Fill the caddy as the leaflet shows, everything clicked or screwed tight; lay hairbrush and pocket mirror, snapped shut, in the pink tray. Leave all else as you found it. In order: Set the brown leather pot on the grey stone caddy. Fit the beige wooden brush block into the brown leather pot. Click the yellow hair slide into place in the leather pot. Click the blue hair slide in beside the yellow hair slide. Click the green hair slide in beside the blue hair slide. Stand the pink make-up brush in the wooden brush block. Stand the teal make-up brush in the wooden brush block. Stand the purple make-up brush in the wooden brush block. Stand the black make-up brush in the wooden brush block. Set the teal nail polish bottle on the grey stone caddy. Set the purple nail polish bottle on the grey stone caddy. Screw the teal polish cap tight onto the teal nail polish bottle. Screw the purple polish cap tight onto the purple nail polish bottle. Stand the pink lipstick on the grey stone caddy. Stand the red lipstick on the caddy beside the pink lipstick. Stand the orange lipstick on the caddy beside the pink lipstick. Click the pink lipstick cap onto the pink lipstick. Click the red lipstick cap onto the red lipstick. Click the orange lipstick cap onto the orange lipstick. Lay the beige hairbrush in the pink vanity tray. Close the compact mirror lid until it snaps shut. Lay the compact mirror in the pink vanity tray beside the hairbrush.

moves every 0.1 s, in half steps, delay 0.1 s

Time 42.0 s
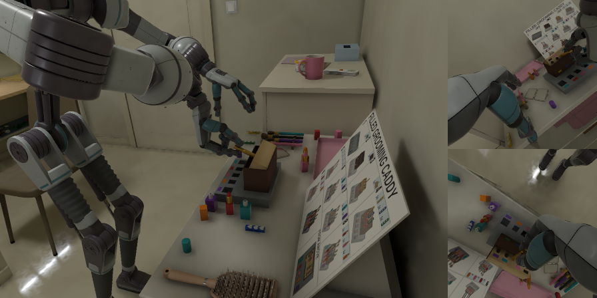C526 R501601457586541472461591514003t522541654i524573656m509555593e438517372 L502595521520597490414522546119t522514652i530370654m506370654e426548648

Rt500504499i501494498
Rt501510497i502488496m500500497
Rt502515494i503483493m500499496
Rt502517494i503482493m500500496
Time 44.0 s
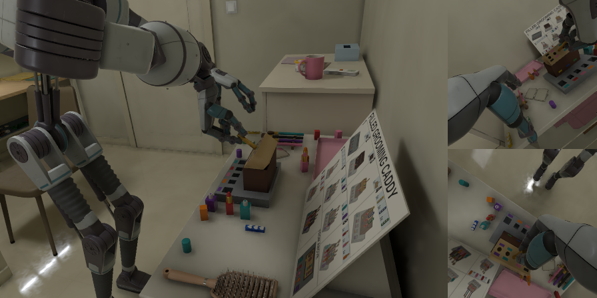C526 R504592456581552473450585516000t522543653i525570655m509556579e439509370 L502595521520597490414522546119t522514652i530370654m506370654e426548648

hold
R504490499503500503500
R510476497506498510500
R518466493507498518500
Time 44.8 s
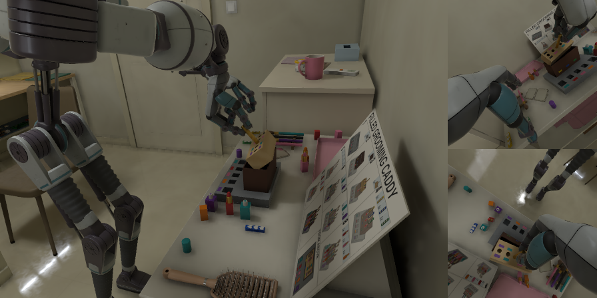C526 R508584454569569478434572522000t521542653i525570655m509556579e439504369 L502595521520597490414522546119t522514652i530370654m506370654e426548648

R520472493510500531500e513484512
R522474492512500529500e514490514
R522478492512502529500e514498517
R522482492512500529500e516502518
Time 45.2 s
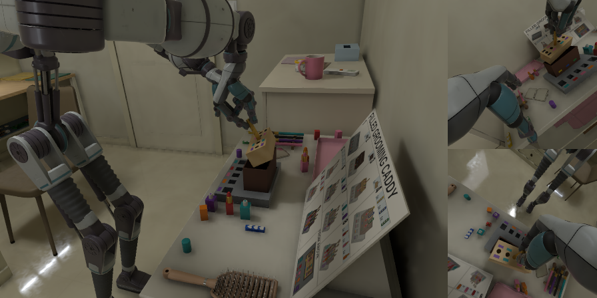C526 R512579453552584485420554527000t521542653i525570655m509556579e441501371 L502595521520597490414522546119t522514652i530370654m506370654e426548648

R522486492513500528500e517506523
R522492492512500527500t504517494i502484494e517510523
R522490492511500522500e517508523
R516492494510500521500e517510520
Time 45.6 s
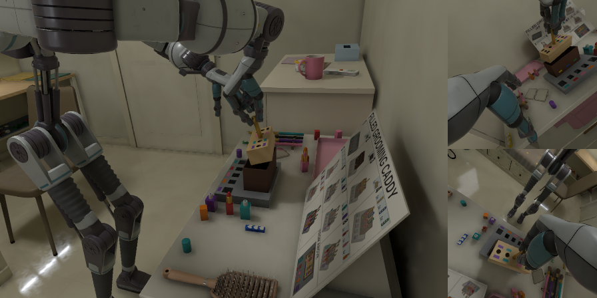C526 R516577452533594493411534531000t521543653i524570655m509556579e444502376 L502595521520597490414522546119t522514652i530370654m506370654e426548648

R510494494506500516500e514508517
R507494496503500510500e509504514
Re504500507
hold
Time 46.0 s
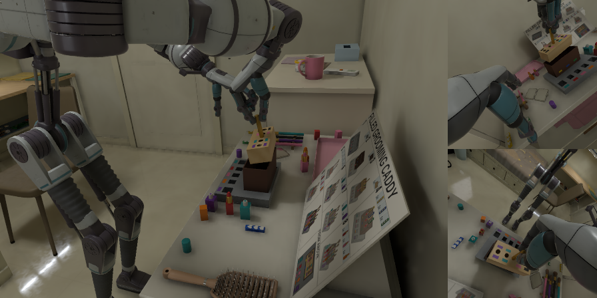C526 R518576451523597497408523532000t521543653i524570655m509556579e447504379 L502595521520597490414522546119t522514652i530370654m506370654e426548648

hold
R500498500
R502500499503504503500
R500508497509510511500
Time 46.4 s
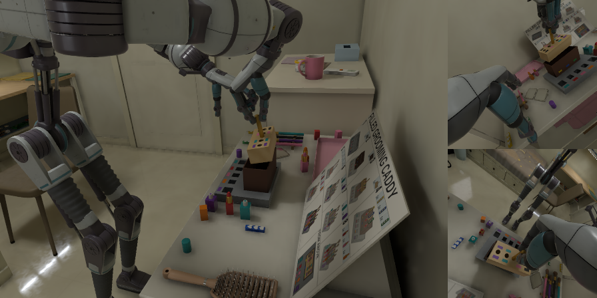C526 R517576451523597497408523532000t521543653i524570655m509556579e447504379 L502595521520597490414522546119t522514652i530370654m506370654e426548648

R500510497510512512500
R500510497
R500508500
R498510501
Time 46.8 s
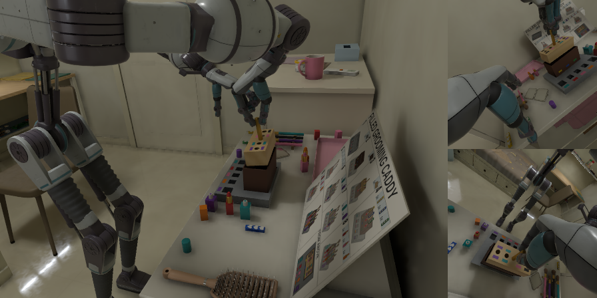C526 R517579451517599501409515539000t521543653i524570655m509556579e447507380 L502595521520597490414522546119t522514652i530370654m506370654e426548648

R499510498
R498506491
R498504494498500501500
R500504503494500502500e510492512
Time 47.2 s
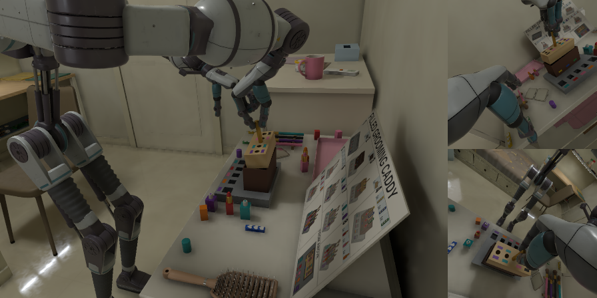C526 R517580450517599501409515538000t521543653i524570655m509556579e446508380 L502595522520597490414522546119t522514652i530370654m506370654e426548648

R498504513491500502500e514490517
R493500514e506494508
R494504508498500504500e505504506
R507508499503500510500t505517495e513510518
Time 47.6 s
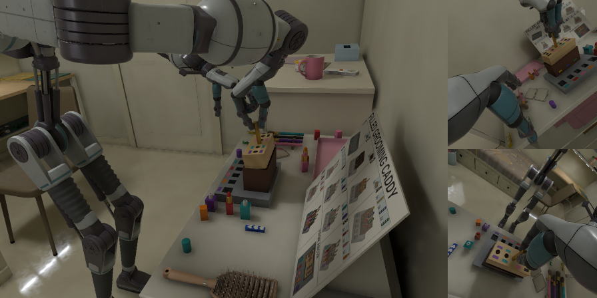C526 R516581452516599497409516538000t521543653i524570655m509556579e448507381 L502595522520597490414522546119t522514652i530370654m506370654e426548648

R519514494506500516500e519514531
R523516493506500516500
R516514497503500510500
R506508498501500504500
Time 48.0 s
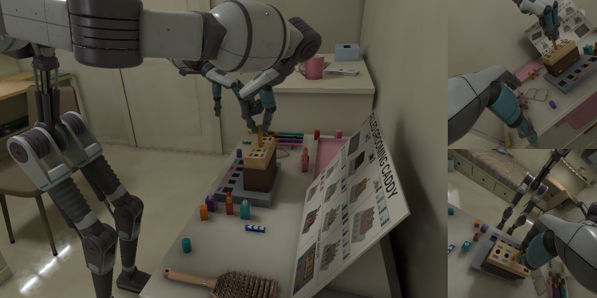C526 R519585451505600501408504538000t522543653i524570655m509556579e451510388 L502595521520598490414522546119t522514652i530370654m506370654e426548648

R502500499
hold
hold
R500500500
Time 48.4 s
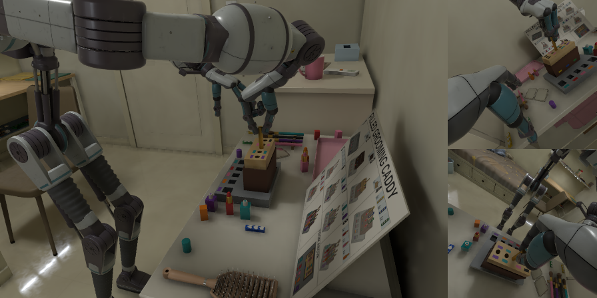C526 R519585450504600501408504538000t522543653i524570655m509556579e452511388 L502595521520597490414522546119t522514652i530370654m506370654e426548648

hold
R500506500500500503500
R503518500500500506500
R503532500498498504500
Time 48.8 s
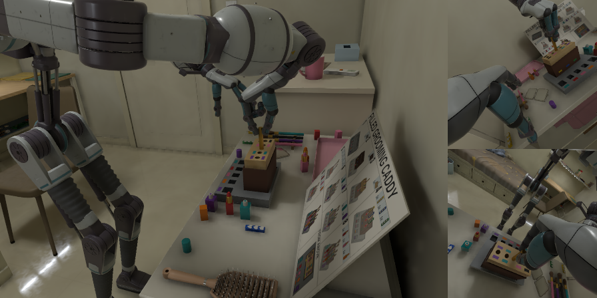C526 R520586450503600501408503538000t522543653i524570655m509556579e452511389 L502595521520597490414522546119t522514652i530370654m506370654e426548648

R503536500
R500538500
R498538501500500500500e502516509
R498538501e502514509
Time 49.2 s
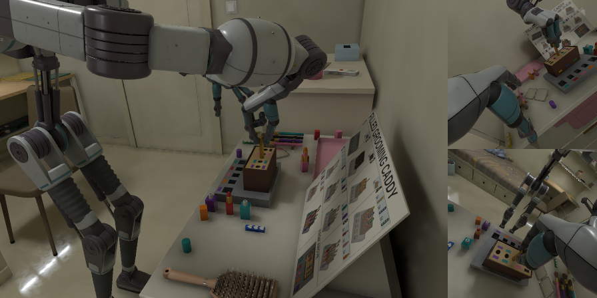C526 R520594451502600500407501537000t522543653i524570655m509556579e453515392 L502595521520597490414522546119t522514652i530370654m506370654e426548648

R500538500e502516509
R500536500e499516508
R499530498e501514507
R500516500
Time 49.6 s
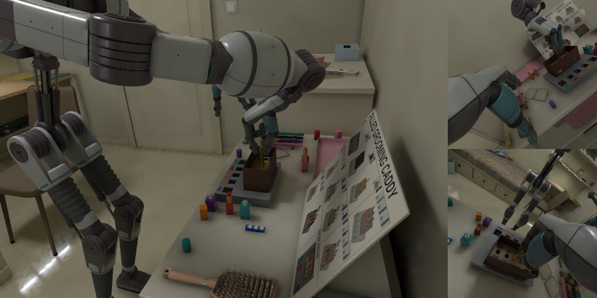C526 R520602451501600500407501537000t522543653i524570655m509556579e453519394 L502595521520597490414522546119t522514652i530370654m506370654e426548648

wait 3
R500500500
Rt502509498i501492498
Rt500501500i500499500
Rt500499500i500501500
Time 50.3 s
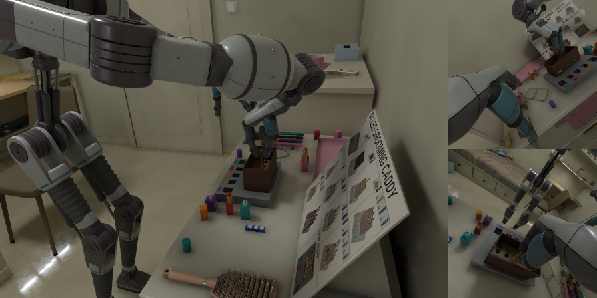C526 R520603451502600500407502537000t522542653i524570655m509556579e453520394 L502595521520597490414522546119t522514652i530370654m506370654e426548648

hold
Rt500500499i500501499
Rt501500500
Rt500496500i499505500m500500501
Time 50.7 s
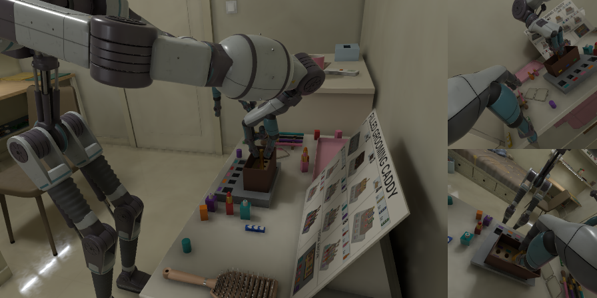C526 R520603451502600500407502537003t522540653i524572655m509556579e453520394 L502595521520597490414522546119t522514652i530370654m506370654e426548648

R500500500t500494500i499508500m500500502
Rm500499509
Rt500499500m500499506
Rt500502500m500497506
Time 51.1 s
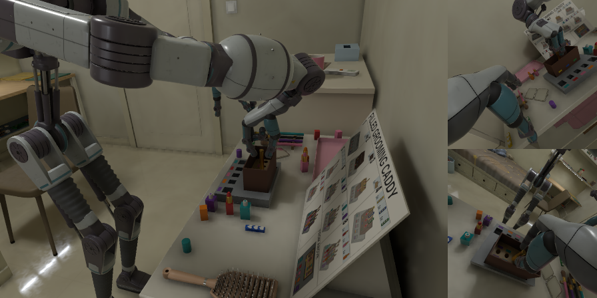C526 R520603451502600500407502537012t522535653i523579655m509554585e453520394 L502595521520597490414522546119t522514652i530370654m506370654e426548648

Rm500498505
hold
hold
Rm500501502
hold
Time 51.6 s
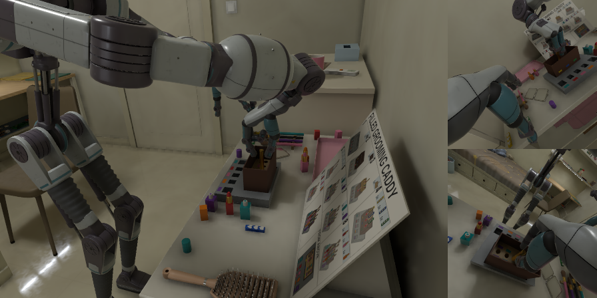C526 R520603451502600500407502537009t522537653i523580655m509552591e453520394 L502595521520597490414522546119t522514652i530370654m506370654e426548648

R500490500m500501502
R500474500m499501502
R500460500
R500456500
R499464498
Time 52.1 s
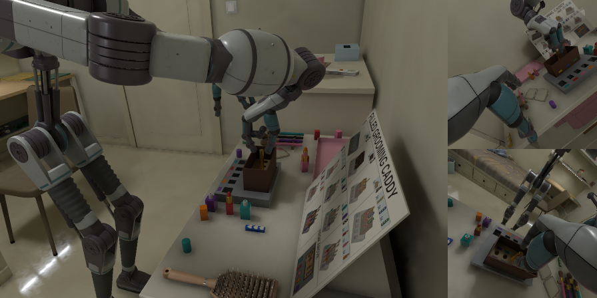C526 R520599451502600500407502537009t522537653i523580655m508554593e453518393 L502595521520597490414522546119t522514652i530370654m506370654e426548648

R500480500
hold
hold
R502500499
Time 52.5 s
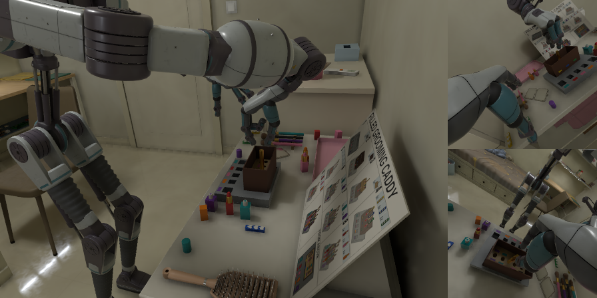C526 R520594451502600500407502537009t522537653i523580655m508554593e453516392 L502595521520597490414522546119t522514652i530370654m506370654e426548648

hold
hold
Rt499498500i499502501
Rt499488502i498514503
Rt499471503i498528502
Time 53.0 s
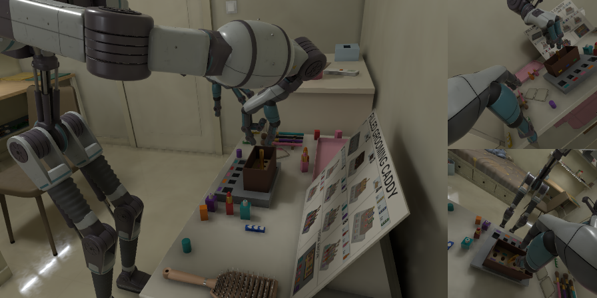C526 R520594450502600500407502537012t521535653i523582656m508554593e453516392 L502595521520597490414522546119t522514652i530370654m506370654e426548648

Rt500459500i499540498
Rt501465497i500532496
Rt501478496i501519496
hold
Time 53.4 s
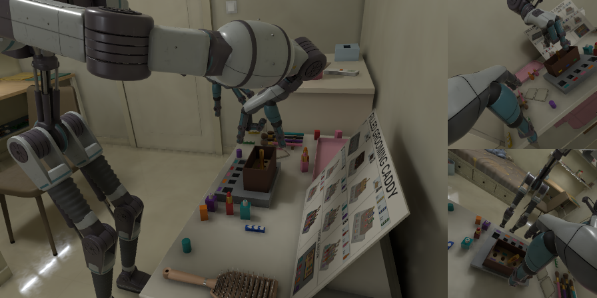C526 R520594450502600500407502537077t521492654i521625654m508554593e453516392 L502595521520597490414522546119t522514652i530370654m506370654e426548648

Ri500503499
hold
hold
R499500511500508500500t500508501i500496501e502496499 L504496523499498496500
R500500521500518500500t500511501i500493502e502498499 L506492547495498491500
